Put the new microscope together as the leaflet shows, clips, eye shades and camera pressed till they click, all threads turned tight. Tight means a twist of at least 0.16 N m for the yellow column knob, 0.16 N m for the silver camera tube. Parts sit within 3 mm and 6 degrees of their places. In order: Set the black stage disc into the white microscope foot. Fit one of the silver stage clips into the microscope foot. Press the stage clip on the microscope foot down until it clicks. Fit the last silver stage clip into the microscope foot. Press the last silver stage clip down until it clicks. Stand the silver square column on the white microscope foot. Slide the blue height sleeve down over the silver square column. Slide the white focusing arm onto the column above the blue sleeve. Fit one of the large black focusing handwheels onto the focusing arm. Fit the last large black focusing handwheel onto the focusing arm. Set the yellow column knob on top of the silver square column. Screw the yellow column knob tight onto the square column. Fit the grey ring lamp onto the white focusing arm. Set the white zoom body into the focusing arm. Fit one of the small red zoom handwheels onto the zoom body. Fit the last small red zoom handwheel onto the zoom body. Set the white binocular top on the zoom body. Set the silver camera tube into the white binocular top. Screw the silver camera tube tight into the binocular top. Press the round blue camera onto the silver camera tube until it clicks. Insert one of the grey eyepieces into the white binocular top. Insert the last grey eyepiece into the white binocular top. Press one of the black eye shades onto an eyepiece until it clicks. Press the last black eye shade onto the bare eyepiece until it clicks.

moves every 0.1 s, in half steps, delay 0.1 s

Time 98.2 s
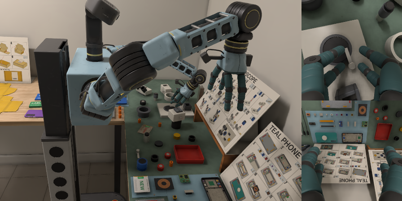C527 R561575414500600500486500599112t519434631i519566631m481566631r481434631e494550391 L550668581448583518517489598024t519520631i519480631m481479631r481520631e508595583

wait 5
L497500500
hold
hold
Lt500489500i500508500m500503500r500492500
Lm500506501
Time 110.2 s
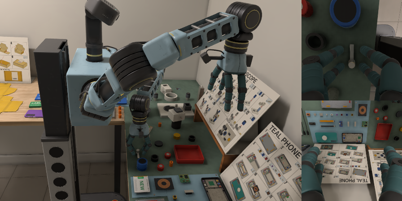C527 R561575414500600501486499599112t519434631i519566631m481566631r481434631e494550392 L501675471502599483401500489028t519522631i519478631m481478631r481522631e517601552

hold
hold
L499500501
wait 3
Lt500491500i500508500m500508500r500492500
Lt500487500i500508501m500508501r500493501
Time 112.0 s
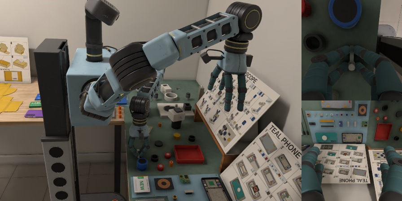C527 R561575414500600501486499599112t519434631i519566631m481566631r481434631e494550392 L501676471502599483401500488003t519509631i519490631m481487633r481513633e517602552

L499454507500496500500
L507442530500478506500
L514444554500456508500
L521456578500434514500
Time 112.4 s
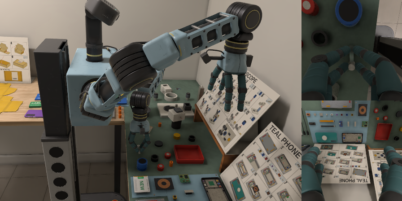C527 R561575414500600501486499599112t519434631i519566631m481566631r481434631e494550392 L501670473502599483402499483003t519509631i519490631m481487633r481513633e517599554

L525464588501420516500
L525472591504412518500
L522476585504410518500
L522478579504410518500e471486576
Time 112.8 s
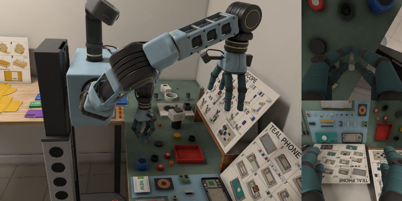C527 R561575414500600501486499599112t519434631i519566631m481566631r481434631e494550392 L505664486501599484418491443003t519509631i519490631m481487633r481513633e514597568

L519480577504410518500
L519480574506410517500
L518482569506408517500
L518480567507410516500
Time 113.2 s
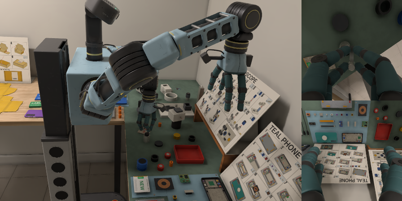C527 R561575414500600501486499599112t519434631i519566631m481566631r481434631e494550391 L508661498499599485456486411003t519509631i519490631m481487633r481513633e509595581

L516482565507410516500
L518482564507410516500
L516482562507410516500
L516482562507410516500
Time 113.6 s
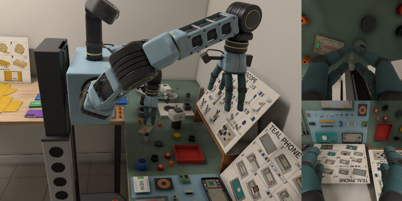C527 R561575414500600501486499599112t519434631i519566631m481566631r481434631e494550391 L511658508497599487506487401003t519509631i519490631m481487633r481513633e503594590

L515484561508410514500e464486538
L516484560508410514500
L516484560510410513500
L515482558510410513500
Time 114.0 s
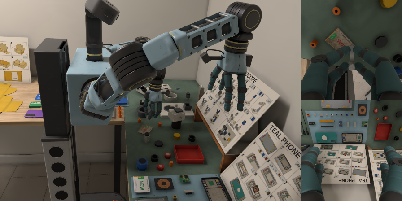C527 R561575414500600501486499599112t519434631i519566631m481566631r481434631e494550391 L514655518495599489554493416003t519509631i519490631m481487633r481513633e497592597

L515484558511410514500
L516486560511410514500
L519486560511410514500
L521488558511410511500e470490521
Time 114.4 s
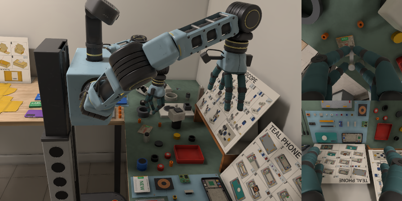C527 R561575414500600501486499599112t519434631i519566631m481566631r481434631e494550392 L517653528492599491588503452003t519509631i519490631m481487633r481513633e491591602

L525490557513410510500
L528494557513410510500
L531496557513410510500
L533500557513410510500
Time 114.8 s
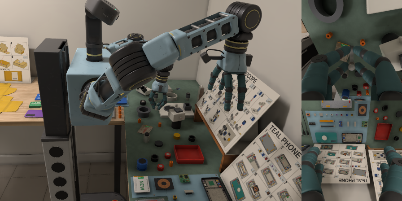C527 R561575414500600501486499599112t519434631i519566631m481566631r481434631e494550392 L521652537490599492599510501003t519509631i519490631m481487633r481513633e486590605

L535504555513410510500
L539506554515412510500
L542510554515412510500e501494499
L546512553517410509500
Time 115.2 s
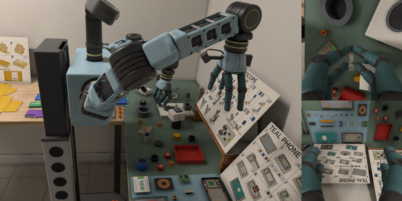C527 R561575414500600500486500599112t519434631i519566631m481566631r481434631e494550392 L527652546487599494586514549003t519509631i519490631m481487633r481513633e484591607

L549516553515410507500
L553518554517410506500
L556520554517410506500
L562522557517410506500
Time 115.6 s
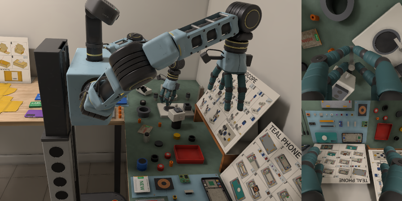C527 R561575414500600500486500599112t519434631i519566631m481566631r481434631e494550392 L535655555485599495551512585003t519509631i519490631m481487633r481513633e485590606

L565526560517412506500
L566530561517420506500
L562534557516430504500
L546540541513452502500
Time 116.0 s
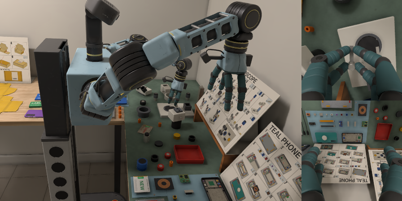C527 R561575414500600500486500599112t519434631i519566631m481566631r481434631e494550392 L546659564483598497505504600003t519509631i519490631m481487633r481513633e489592604

L527542524507472499500
L510532510
hold
hold
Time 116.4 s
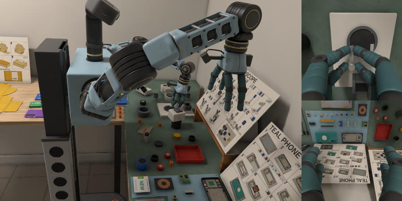C527 R561575414500600500486500599112t519434631i519566631m481566631r481434631e494550392 L550665568482598498488500599003t519509631i519490631m481487633r481513633e492594601

L497502500
hold
hold
L497502500500502500500
L499506501500506500500
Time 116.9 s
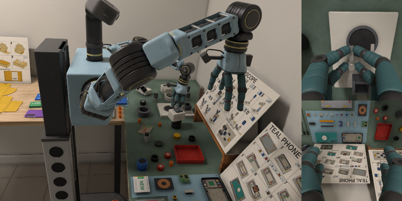C527 R561575414500600500486500599112t519434631i519566631m481566631r481434631e494550392 L550666568483599498488500599003t519509631i519490631m481487633r481513633e492594602

L499510501500508500500
L499512501
L497512500
L497512500
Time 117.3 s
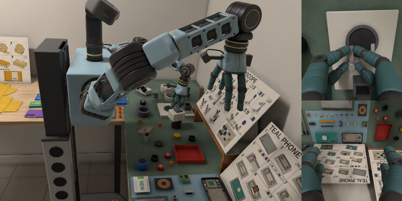C527 R561575414500600500486500599112t519434631i519566631m481566631r481434631e494550392 L550668569483598498492500600003t519509631i519490631m481487633r481513633e492595601

L497512500
L499512501
L499510501
L497510500
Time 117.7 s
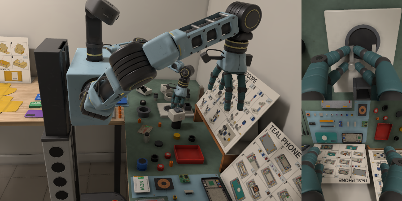C527 R561575414500600500486500599112t519434631i519566631m481566631r481434631e494550392 L550670569483598498492500600003t519509631i519490631m481487633r481513633e492596601

L497508500
hold
hold
hold
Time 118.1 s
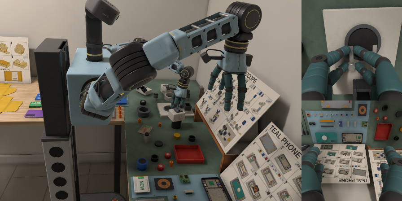C527 R561575414500600500486500599112t519434631i519566631m481566631r481434631e494550392 L550671569483598498492500600003t519509631i519490631m481487633r481513633e493596601

Lm500502499r500498499
Lm500501500r500499500
Lt500502500i500498500m500498500r500502500
Lt500505500i500495500m500496500r500504500
Lt500510500i500490500m500492499r500508499
Lt500509500i500491500m500492499
Lm500496499r500504499
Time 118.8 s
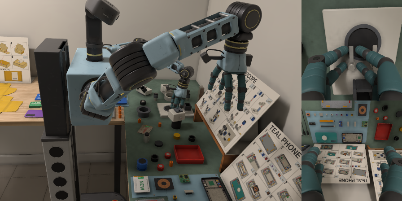C527 R561575414500600500486500599112t519434631i519566631m481566631r481434631e494550392 L550671569483598498492500600015t519516631i519484631m481481633r481519633e493596601

Lm500499499r500501499
Lm500501499
hold
L499492499
L499480499
L497472500e501484499
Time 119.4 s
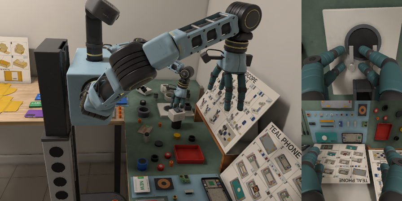C527 R561575414500600500486500599112t519434631i519566631m481566631r481434631e494550392 L550671569483598498492500600024t519520631i519480631m481479631r481521631e493596601

L497476500
L499486501
hold
hold
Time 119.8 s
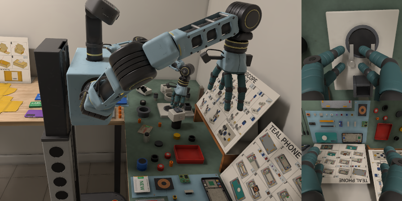C527 R561575414500600500486500599112t519434631i519566631m481566631r481434631e494550391 L550668569483599498492500600024t519520631i519480631m481480631r481521631e492594601

Lt500494500i500505500m500505500r500494500
hold
Lt500494500i500505500m500505500
Lt500494500i500505500m500505500r500494500
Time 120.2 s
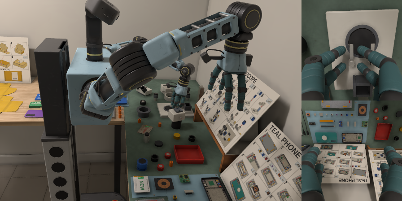C527 R561575414500600500486500599112t519434631i519566631m481566631r481434631e494550391 L550668569483598498492500600017t519516631i519483631m481482631r481517631e492594601

Lt500494500i500505500m500505500r500494500
Lt500494500i500505500m500505500r500494500
Lt500494500i500505500m500505500r500494500
L499502499t500495500i500505500m500505500r500494500
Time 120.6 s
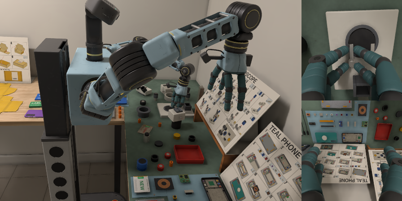C527 R561575414500600500486500599112t519434631i519566631m481566631r481434631e494550391 L550667569483598498492500600005t519509631i519488631m481488631r481511631e492594601

L499506499i500505500m500505500r500494500
L499512499i500505500m500505500
L497516500t500497498i500503498m500503498r500496498
L497520500t500495498i500505497m500504498r500494497
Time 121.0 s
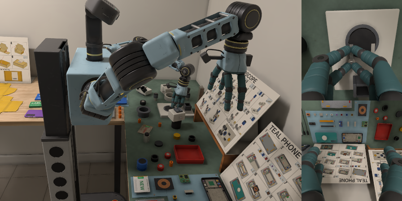C527 R561575414500600500486500599112t519434631i519566631m481566631r481434631e494550391 L551668569483599498492500600000t519506632i519492632m481492631r481507632e492594601

hold
hold
hold
hold
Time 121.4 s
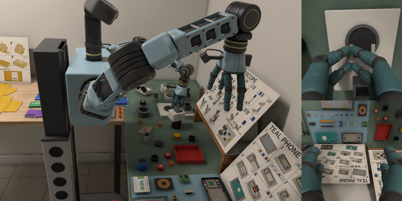C527 R561575414500600501486499599112t519434631i519566631m481566631r481434631e494550392 L550669569484599499492500600000t519504631i519492631m481493631r481507631e493595601

L499516499
L499518499r500494498
hold
Lt500498499i500505498
hold
Li500504498
Lt500498498
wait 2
L497486503t500499499i500502499m500502499r500495499
L497456503t500507500i500495500m500495500r500503500
L501428504497510500500t500517501i500486501m500486501r500513501
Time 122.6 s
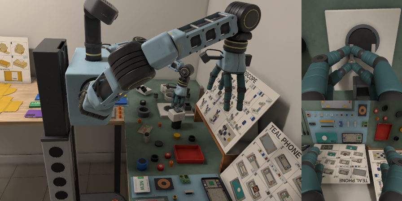C527 R561575414500600501486499599112t519434631i519566631m481566631r481434631e494550392 L550669569484599499492500600000t519505630i519492631m481493630r481507631e493595601

L506408506493520496500t500519501i500483501m500483501r500518501
L517396509487538490500r500515500
L532390513485556484500i500493500r500509500
L548394517483568480500
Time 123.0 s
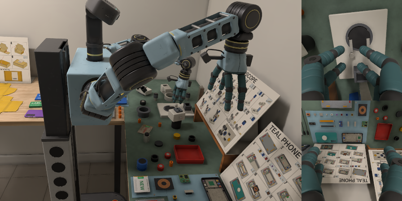C527 R561575414500600500486500599112t519434631i519566631m481566631r481434631e494550391 L552656569485599497501503600029t519523631i519478632m481479631r481521632e490591602

L559402520483576477500
L568416523485578476500
L573426526488580473500
L585436529489580472500
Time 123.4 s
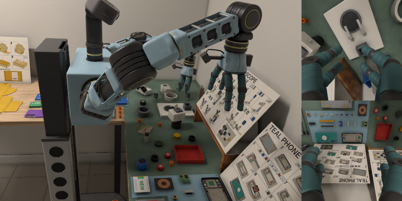C527 R561575415500600500486500599112t519434631i519566631m481566631r481434631e494550391 L561640573495599491540510591034t519525631i519475632m481475631r481524631e491587602

L593444532490576470500
L597452533493568473500
L590464532496556476500
L568488523499538482500
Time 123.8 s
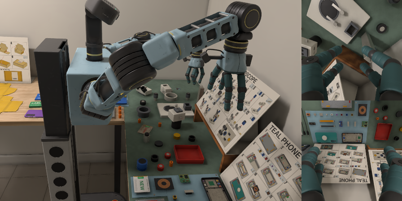C527 R561575415500600500486500599112t519434631i519566631m481566631r481434631e494550391 L575630578504599485575507566034t519525631i519475631m481475631r481524631e497586595

L545512515
L521518507501508493500
hold
L501506501
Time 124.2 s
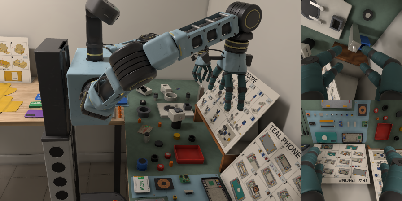C527 R561575414500600500486500599112t519434631i519566631m481566631r481434631e494550391 L585630581509598483585502552034t519525631i519475631m481475631r481524631e504586587

hold
hold
L497500500
L497512500500488497500
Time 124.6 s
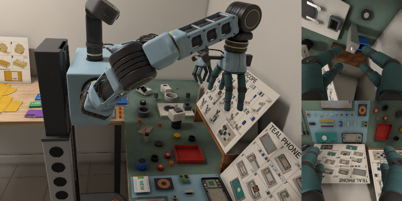C527 R561575414500600500486500599112t519434631i519566631m481566631r481434631e494550391 L586631581509598483585501552034t519525631i519475631m481475631r481524631e504587587

L499534499499468496500
L500554497499458496500
L499564499499466499500
L499562499499480499500
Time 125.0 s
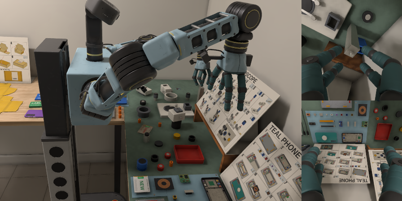C527 R561575414500600500486499599112t519434631i519566631m481566631r481434631e494550391 L586636581513598485577499564034t519525631i519475631m481475631r481524631e502588590

L499552499
L497542500
L496530501
L496520501
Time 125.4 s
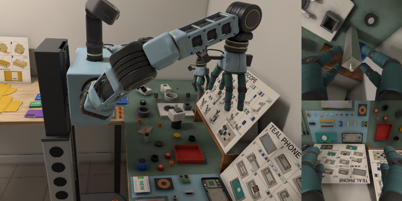C527 R561575414500600500486500599112t519434631i519566631m481566631r481434631e494550391 L586645580515598485573500569034t519525631i519475631m481475631r481524631e501592592

hold
L497504500
hold
hold
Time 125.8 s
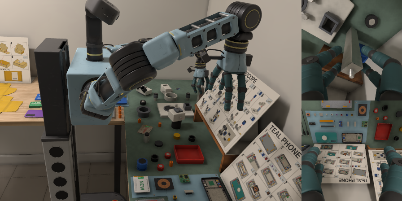C527 R561575414500600500486500599112t519434631i519566631m481566631r481434631e494550391 L586647581515598485573500569034t519525631i519475631m481475631r481524631e501593593

hold
Lt500494500i500506500m500506500r500495500
hold
Lt500494500i500506500r500495500
Lt500494500i500506500m500506500r500494500
Lt500494500i500506500m500506500r500495500
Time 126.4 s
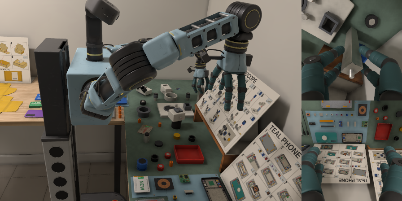C527 R561575414500600500486500599112t519434631i519566631m481566631r481434631e494550391 L586647581515598485573500569023t519519631i519480631m481480631r481520631e501593593

Lt500494500i500506500m500506500r500495500
Lt500494500i500506500m500506500r500495500
Lt500494500i500506500m500506500r500495500
Lt500494500i500506500m500506500r500495500
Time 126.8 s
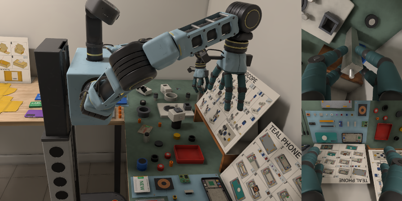C527 R561575414500600500486500599112t519434631i519566631m481566631r481434631e494550391 L586647581515598485573500569010t519513632i519487632m481486631r481515631e501593593

Lt500499500i500506500m500500499r500495500
Li500501499m500500499r500495500
Li500501499r500497500
Lt499491497i500510496m500512496r500492497
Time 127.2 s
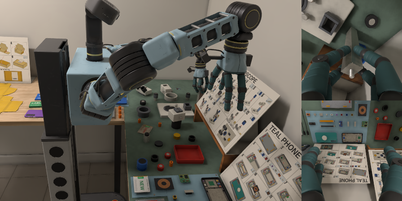C527 R561575414500600500486500599112t519434631i519566631m481566631r481434631e494550391 L586647581515598485573500569004t519511632i519490632m481487632r481510632e501593593

Lt499485494i500519491m500521491r500485492
hold
Lt500488494m500518492
hold
hold
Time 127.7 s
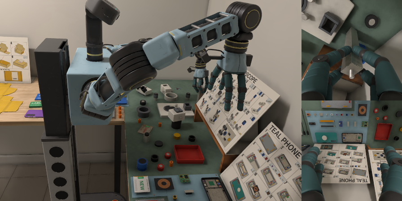C527 R561575415500600500486500599112t519434631i519566631m481566631r481434631e494550391 L586647581515598485573500569000t520508631i519492631m481490631r481508631e501593593

Lt499489495r500486493
hold
L497496497
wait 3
L497496500
hold
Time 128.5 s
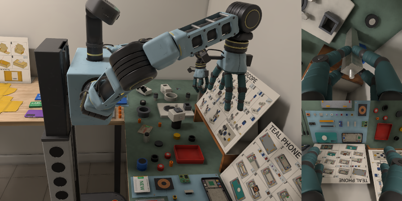C527 R561575415500600500486500599112t519434631i519566631m481566631r481434631e494550391 L586647580515598485573500569000t520508631i519492631m481490631r481508631e501593592

hold
L497476500
L493454499
L480436497r500485492e489468508
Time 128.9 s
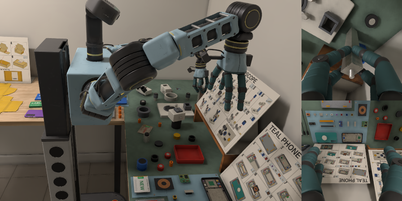C527 R561575415500600500486500599112t519434631i519566631m481566631r481434631e494550391 L586646581515598485573500569000t520508631i519492631m481490631r481508631e501593592

L462428493500498500500i500517491m500518491r500484491
L438426488t499488495i500520490m500521490r500482490
L418426485500496500500t499486493i500522488m500523488r500480488
L415436485m500524488
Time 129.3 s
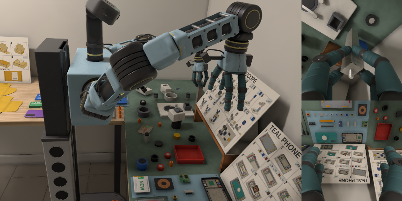C527 R561575414500600500486499599112t519434631i519566631m481566631r481434631e494550391 L582636579515598485572499569000t520508631i519492631m481490631r481508630e497588596

L422452487
L445482490
L466508494
L483516497
